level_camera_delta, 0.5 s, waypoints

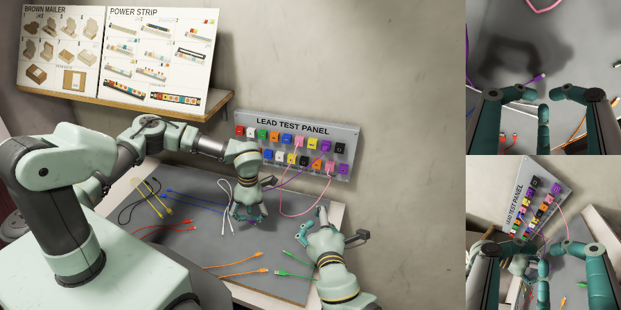R 188 613 594, 4 12 99, 0 99 -12, 22, tips 0 -19 133, 16 10 133, -16 10 133. L 13 740 731, 0 100 0, 82 -1 -57, 20, tips 0 18 133, 16 -9 133, -16 -9 133. Base. Camera 799, -3 56 83, 100 6 0

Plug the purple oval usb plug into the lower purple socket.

R500500500500500500499t500500500i501500500m500500500 L518547509501502501499t500500500i500500500m500500500 B500500500
